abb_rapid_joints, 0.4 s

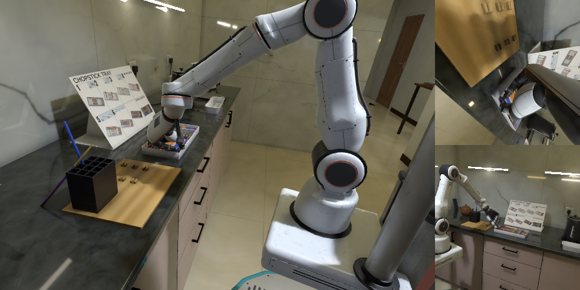R joints -6 12 117 -68 43 5, 596 -96 896, -12 -71 -70, 92 18 -35, 4, tips 21 48 177, 22 84 178, 9 63 97, -14 58 87, -31 55 78. Torso joints 440. Base. Camera 162 647 1309, 31 -85 -42, -92 -37 9
MoveAbsJ [-5.9,11.9,117.4,-67.6,42.8,5.1], vmax, fine, tool0;
g_MoveTo 4.2;
Set_thumb [21.2,47.9,177.0];
Set_index [22.4,84.0,178.1];
Set_middle [9.3,62.8,97.3];
Set_ring [-14.2,57.6,86.6];
Set_little [-30.6,55.3,78.0];
Set_torso [440.0];
Set_base [0.0,0.0,0.0];

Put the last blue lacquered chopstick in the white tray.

MoveAbsJ [-7.6,8.6,113.8,-60.6,48.0,-0.4], vmax, fine, tool0;
g_MoveTo 0.0;
Set_thumb [21.2,53.4,175.3];
Set_index [22.6,80.2,176.9];
Set_middle [8.8,61.9,106.0];
Set_ring [-14.2,57.3,93.6];
Set_little [-29.8,55.1,85.0];
Set_base [0.1,0.0,0.0];
